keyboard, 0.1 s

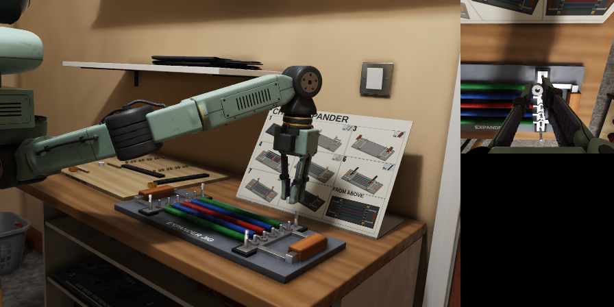R 150 253 903, 0 100 0, 76 0 -66, 17. Base. Camera 354, 1 19 98, 100 -5 0

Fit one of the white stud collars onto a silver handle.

> d4 f3 s1 x8
